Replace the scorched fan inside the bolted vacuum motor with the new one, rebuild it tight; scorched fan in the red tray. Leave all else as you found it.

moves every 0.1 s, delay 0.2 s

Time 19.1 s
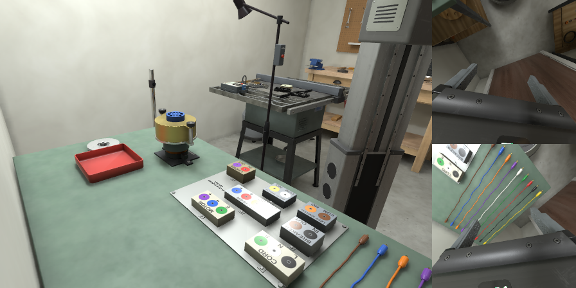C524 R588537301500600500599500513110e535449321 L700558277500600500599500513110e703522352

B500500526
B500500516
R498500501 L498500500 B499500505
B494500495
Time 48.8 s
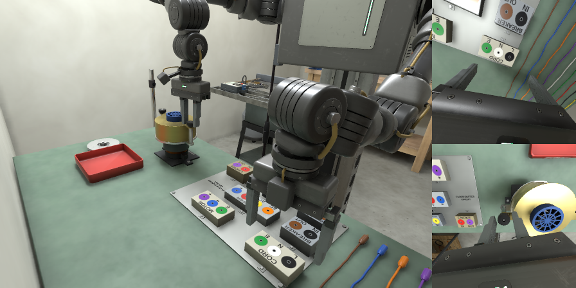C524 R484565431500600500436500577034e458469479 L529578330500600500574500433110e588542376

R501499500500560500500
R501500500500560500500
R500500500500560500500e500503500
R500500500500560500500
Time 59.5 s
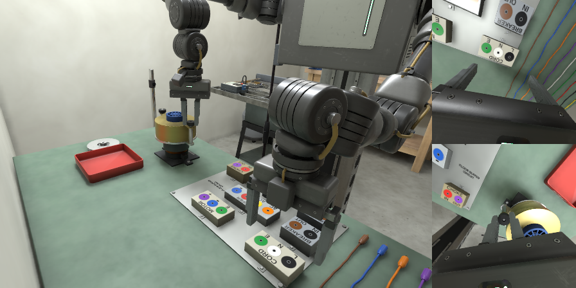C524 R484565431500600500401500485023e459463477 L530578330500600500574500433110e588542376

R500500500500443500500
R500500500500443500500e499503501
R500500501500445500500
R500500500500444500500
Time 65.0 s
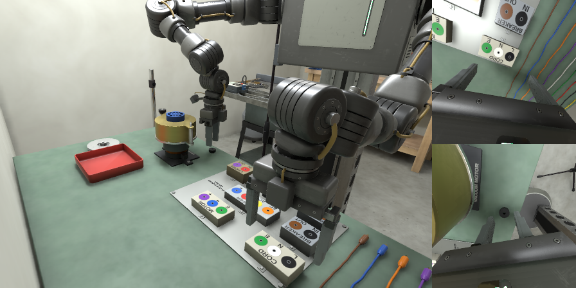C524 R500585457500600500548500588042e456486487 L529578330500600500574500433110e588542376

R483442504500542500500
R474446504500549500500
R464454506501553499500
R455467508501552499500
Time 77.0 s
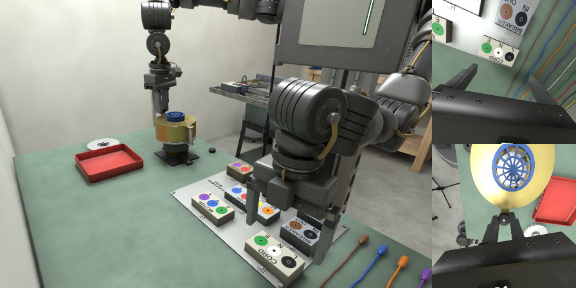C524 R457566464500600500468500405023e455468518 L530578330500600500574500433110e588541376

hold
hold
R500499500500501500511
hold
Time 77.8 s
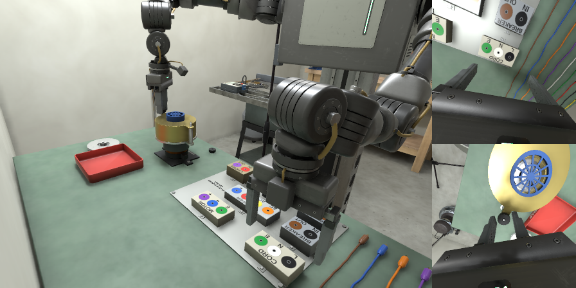C524 R456565464500600500484500401034e455468518 L530578330500600500574500433110e588541376

R500500500500536500500
R500500500500549500500
R500500500500556500500
R501500500500560500500e500502502
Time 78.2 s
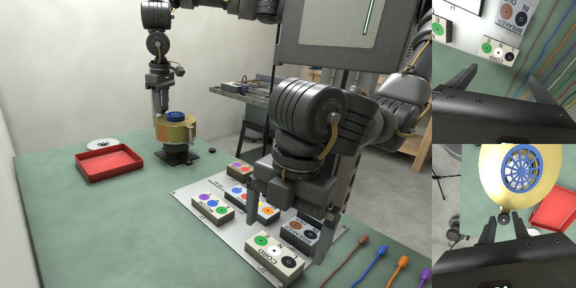C524 R456566464500600500450500413034e455469519 L530578330500600500574500433110e588541376

R501500500500561500500
R500499500500560500500
R500500501500560500500
R500500500500561500500e500501501
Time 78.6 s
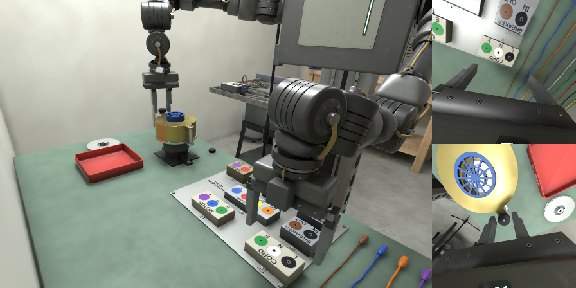C524 R457566464500600500402500481034e455471519 L530578330500600500574500433110e588542376

R501500500500560500500
R500499499500560500500
R500500500500560500500
R500500500500560500500e500502501
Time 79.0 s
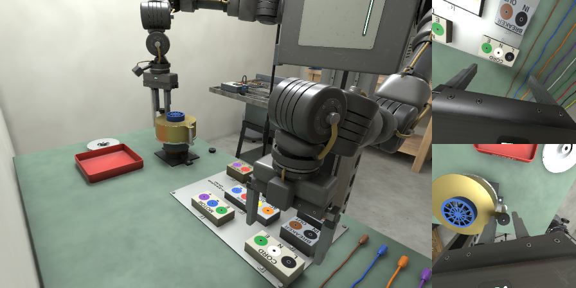C524 R456566464500600500423500564034e455472520 L529578330500600500574500433110e588542376

R501500500500560500500
R501500500500560500500
R500500500500560500500
R500500500500560500500e500500500
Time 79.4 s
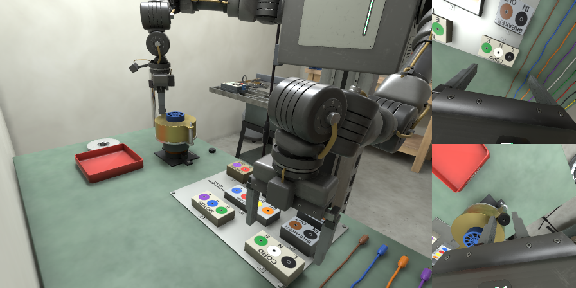C524 R457566464500600500500500600034e455474521 L529578330500600500574500433110e588542376

R500500500500560500500
R500499500500560500500
R500500501500561499500
R500500500500561499500e500496498 Le500501500
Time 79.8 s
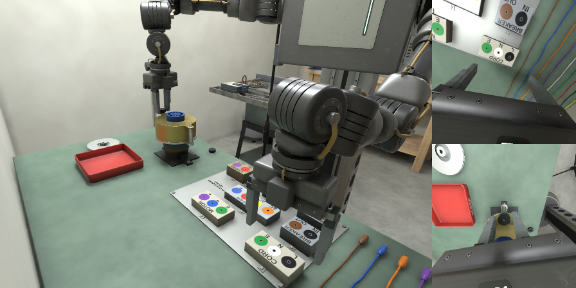C524 R456566464500600500577500564034e455475521 L530578330500600500574500433110e588542376

R501500500500560500500
R501499499500559500500e500497499
R501500500500559500500
R500500500500554500500
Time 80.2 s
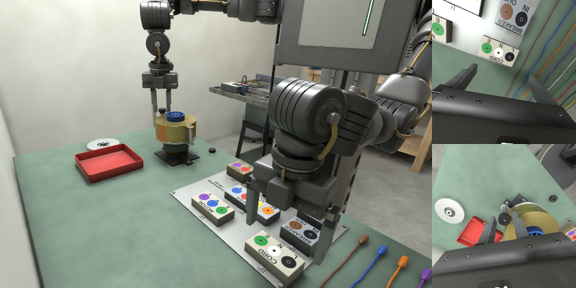C524 R457566464500600500598500481034e455474521 L529578330500600500574500433110e588542376

R500500501500546500500
R499500500500528500500
hold
hold
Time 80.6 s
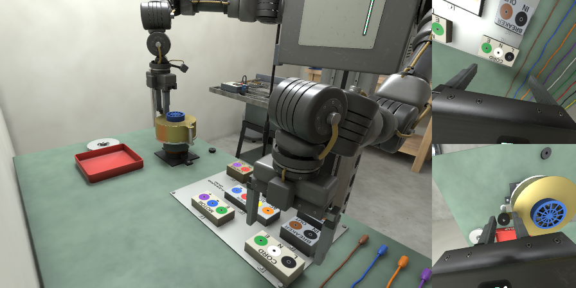C524 R456566465500600500561500421034e455475521 L530578330500600500574500433110e588542376

R501499500500500500500
hold
hold
R500500500500500500466
hold
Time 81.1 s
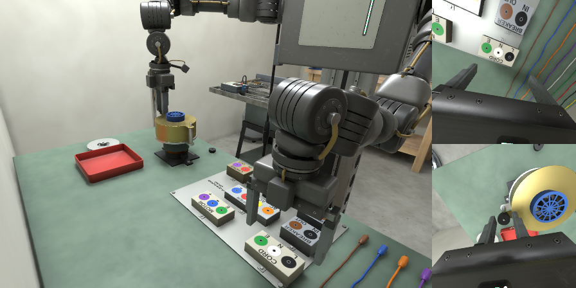C524 R456566464500600500558500419034e455475521 L530578330500600500574500433110e588542376

hold
hold
R501500500500497500500
R501500500500481500500e500495499
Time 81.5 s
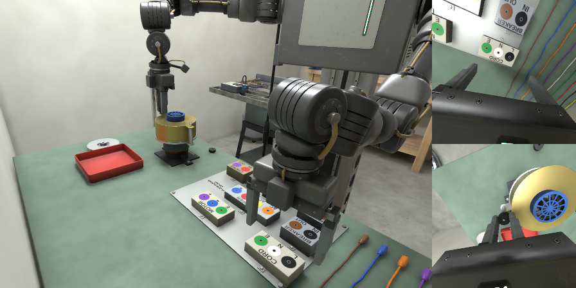C524 R456566464500600500558500419023e455475521 L530578330500600500574500433110e588542376

R501500500500464500500
R501500500500451500500
R501500500500443500500
R500500500500440500500e500495498
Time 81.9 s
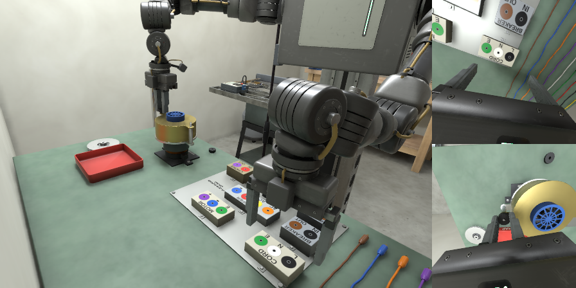C524 R456566464500600500588500453023e455474521 L530578330500600500574500433110e588542376

R500500500500440500500
R500500500500441500500
R500500500500440500500
R500500500500440500500e500496498
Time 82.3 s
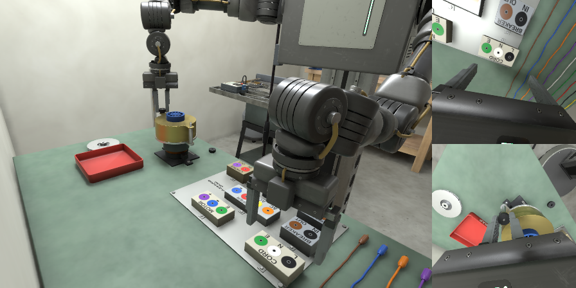C524 R457566464500600500593500538023e455473520 L530578330500600500574500433110e588542376

R500500500500440500500
R500500500500440500500
R500500500500440501500
R500500500500440501500e500495499
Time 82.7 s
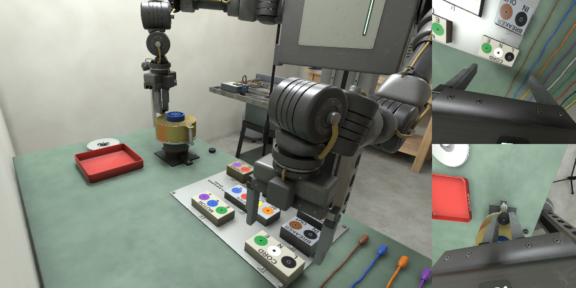C524 R457565464501600500531500595023e455472520 L530578330500600500574500433110e588542376

R500500500500440500500
R500500500500440500500
R500500500500440500500e500496499
R500500500500440500500
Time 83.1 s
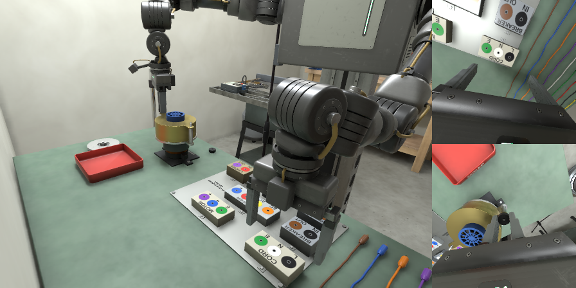C524 R457565465500600500446500584023e455470519 L530578330500600500574500433110e588542376

R500500500500440500500
R500500499500440500500e500495498
R500500499499440500500
R500500499500439500500
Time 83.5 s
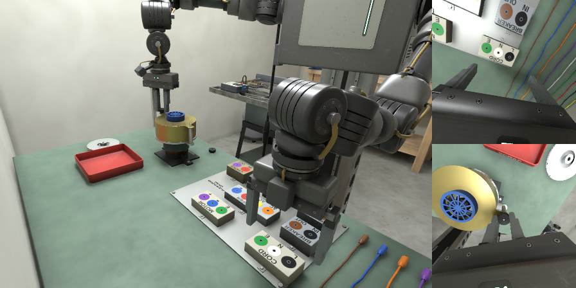C524 R457565465500600500401500513023e455469518 L530578330500600500574500433110e588542376

R500500499500440500500e500503501
R500500499500440500500
R501500499500441500500
R501500499500446500500
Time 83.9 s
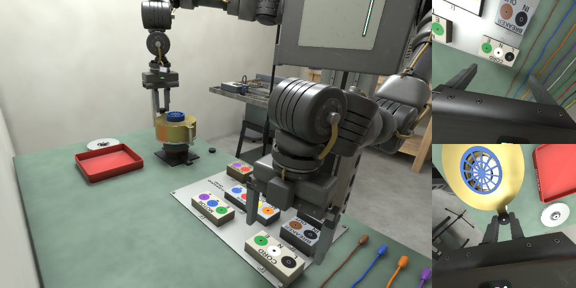C524 R456565465500600500427500432023e455469518 L530578330500600500574500433110e588543376

R501500500500455500500
R501500500500473500500
R501500500500490500500
hold
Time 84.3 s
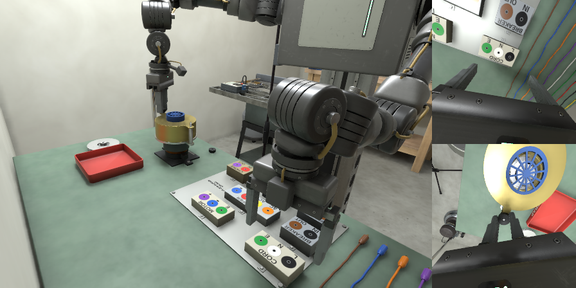C524 R456565465500600500482500402023e455468518 L529578330500600500574500433110e588542376

hold
R501500500500500500511
hold
hold
hold
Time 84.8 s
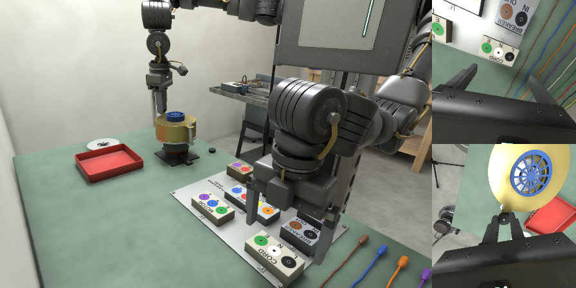C524 R456565465500600500484500401025e455468518 L529578330500600500574500433110e588542376

R500500500500503500500
R500500500500519500500e500498499
R500500500500536500500
R500499499499549500500
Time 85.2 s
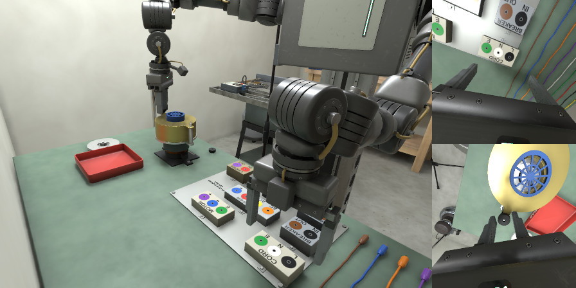C524 R457566465500600500473500404034e455468518 L530578330500600500574500433110e588542376

R500500500500556500500
R500500501500559500500e500502500
R500500500500560500500
R500499500500561500500
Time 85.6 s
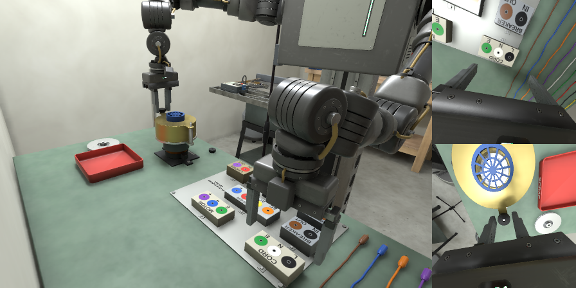C524 R456566465500600500413500450034e455470519 L530578330500600500574500433110e588542376

R501500500500560500500
R500500500500560500500e500503501
R500500500500561500500
R500500500500561500500
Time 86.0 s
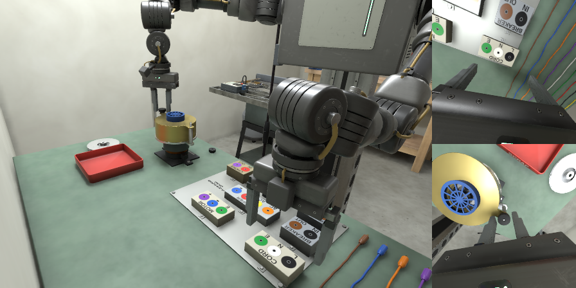C524 R456565464500600500406500535034e455471519 L530578330500600500574500433110e588542376

R501500500500561500500e500502501
R501500500500560500500
R500499500500560500500
R500500500500560500500
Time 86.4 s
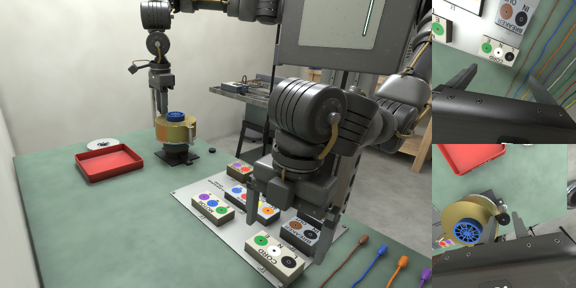C524 R457565464500600500468500595034e455472520 L529578330500600500574500433110e588542376

R500500500500560500500e500502501
R500500500500559500500
R501500500500560500500
R501500500500561500500e500501500
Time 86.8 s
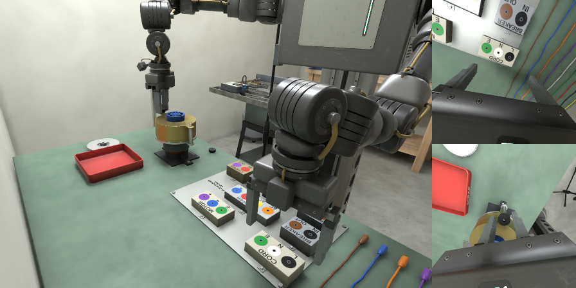C524 R456565464500600500552500585034e455474521 L530578330500600500574500433110e588542376

R500500500500560500500
R500499500500559500500
R500500500500561499500e500497500
R500500500500560499500
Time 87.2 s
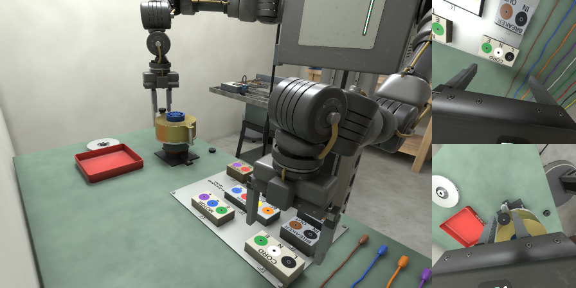C524 R457565464500600500599500513034e455475521 L530578330500600500574500433110e588542376

R500499500500560500500e500497500
R501500500500554500500
R500500500500546500500
R500500500500527500500
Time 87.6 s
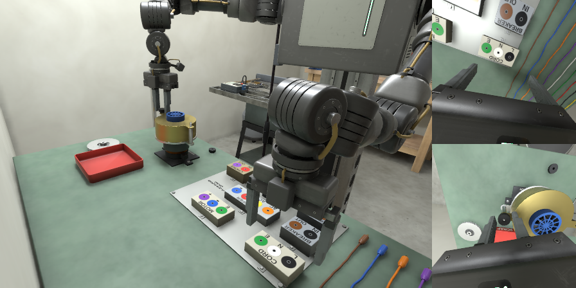C524 R457565464500600500576500435034e455474521 L530578330500600500574500433110e588542376

hold
R501500500500501500500
hold
R500500500500500500466
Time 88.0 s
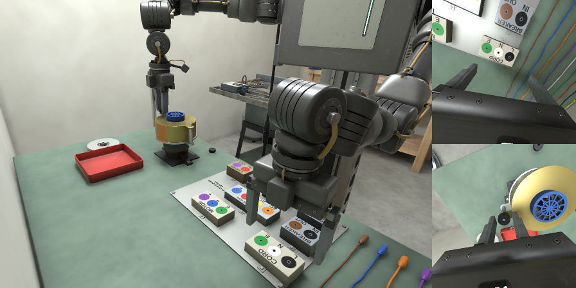C524 R456565464500600500558500418034e455475521 L530578330500600500574500433110e588542376

hold
hold
hold
hold
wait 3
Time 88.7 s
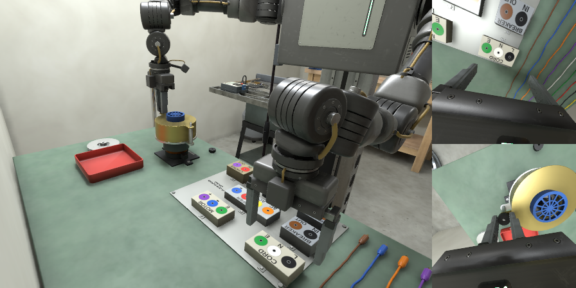C524 R456566464500600500558500418023e455475521 L530578330500600500574500433110e588542376

R501499500500497500500
R501499500500482500500
R501499500500464500500e500495499
R501499500500450500500
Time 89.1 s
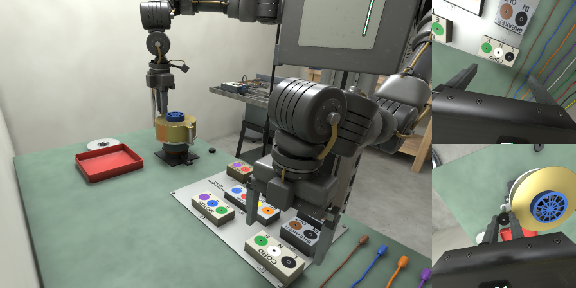C524 R456566464500600500566500425023e455475521 L529578330500600500574500433110e588542376

R501499500500444500500
R500499500500440500500
R500499500500440500500e500495498
R500499500500440500500
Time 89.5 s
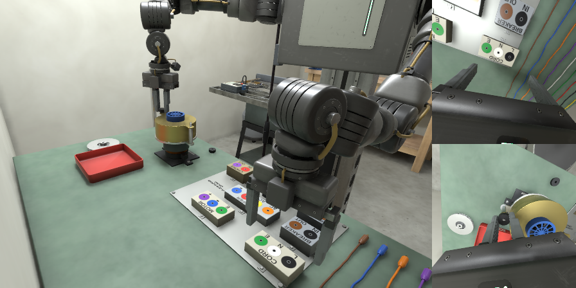C524 R456566464500600500600500494023e455474520 L529578330500600500574500433110e588542376

R500499500500440500500
R500499500500440501500
R500499500500439501500e500494499
R500499500500440500500
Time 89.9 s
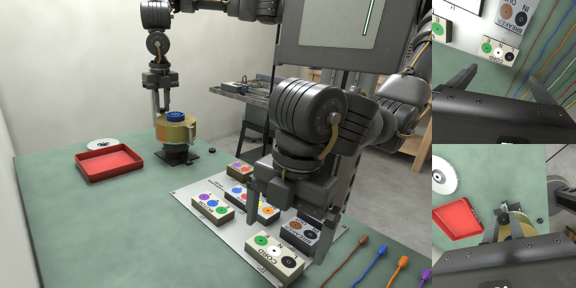C524 R457565464500600500568500573023e455472520 L530578330500600500574500433110e588542376

R500499500500440500500
R500499500500440500500
R500499500500440500500e500494499
R500499500499440500500
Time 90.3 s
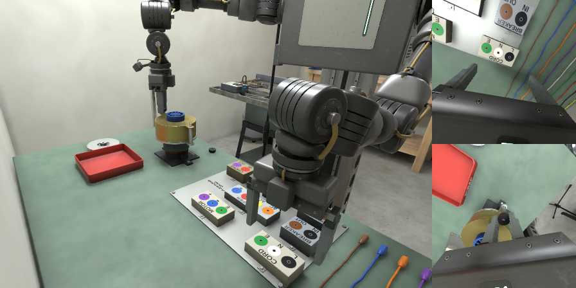C524 R457565465500600500487500599023e455471519 L530578330500600500574500433110e588542376

R500499500500439500500
R500499500500439500500e500495500
R500499500499440500500
R500499500500441500500
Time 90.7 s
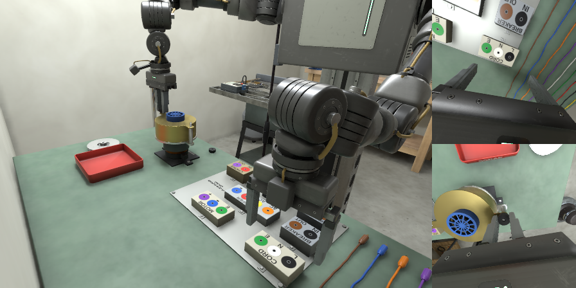C524 R457565465500600500415500553023e455469519 L529578330500600500574500433110e588542376

R500499500500440500500
R500499499500440500500
R500499499500440500500
R500499500500440500500
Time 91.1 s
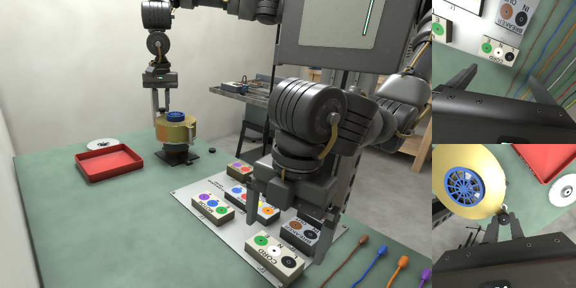C524 R456565465500600500405500469023e455468518 L529578330500600500574500433110e588542376

R501499500500441500500
R501499500500446500500
R501499500500454500500
R501499500500472500500
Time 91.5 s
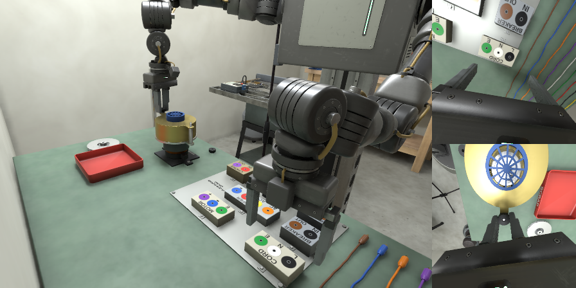C524 R456565465500600500460500408023e455468518 L529578330500600500574500433110e588542376

hold
hold
hold
R501499500500500500511
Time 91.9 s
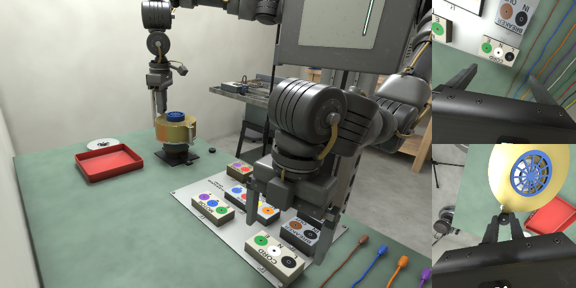C524 R456565465500600500483500401023e455468518 L529578330500600500574500433110e588542376

hold
hold
hold
R500500500500510500500
R500500500500527500500
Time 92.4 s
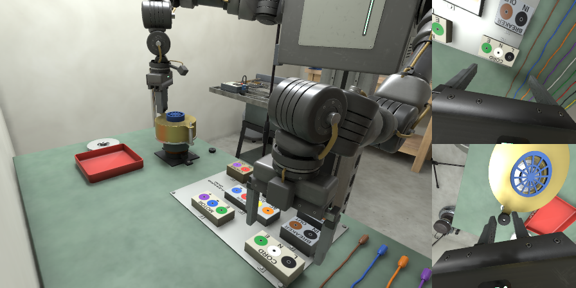C524 R457565465500600500484500401034e455468518 L530578330500600500574500433110e588542376

R500500500500543500500
R500500500500554500500e500501500
R500500500500559500500
R500500500500560500500
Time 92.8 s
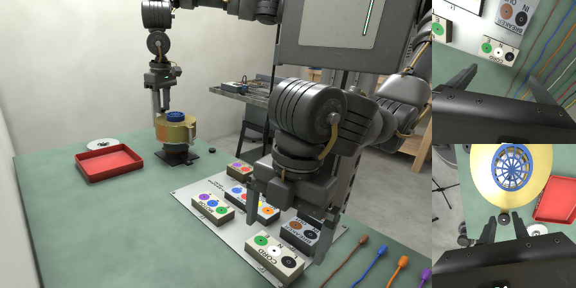C524 R457565465500600500434500425034e455469518 L529578330500600500574500433110e588542376

R500500500500560500500
R500500500500560500500e500503501
R500500501500561500500
R501499500500560500500
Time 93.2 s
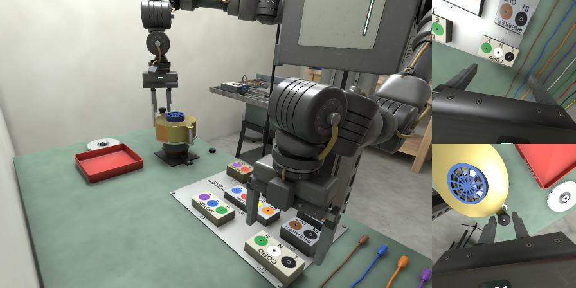C524 R456565464500600500400500504034e455470519 L530578330500600500574500433110e588542376

R501499500500559500500e500502502
R500500500500560500500
R500500500500560500500
R500500500500560500500e500501501
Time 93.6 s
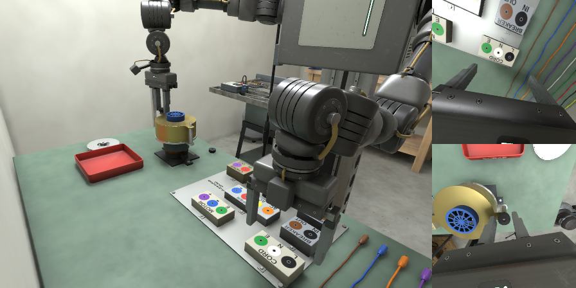C524 R456565464500600500439500579034e455472520 L530578330500600500574500433110e588542376

R500500500500560500500
R501499499500560500500
R501500500500560500500
R500500500500561500500e500501500
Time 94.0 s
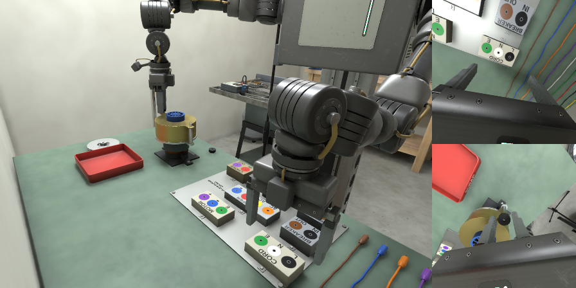C524 R456565464500600500522500598034e455473520 L530578330500600500574500433110e588542376

R500500501500560500500
R500500500500560500500
R501500500500560500500
R500500500500559500500e500501500
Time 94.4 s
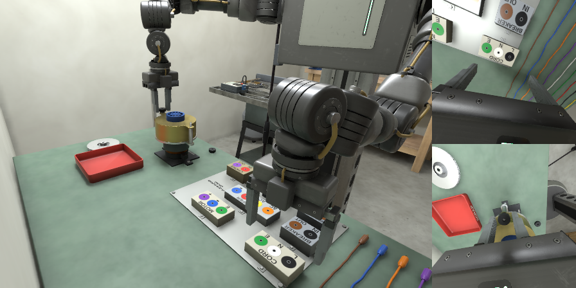C524 R457565465500600500589500545034e455474521 L530578330500600500574500433110e588542376

R500500500500560499500e500496499
R500499500500560499500e500495499
R500499500500557500500
R501500500500551500500e500499500
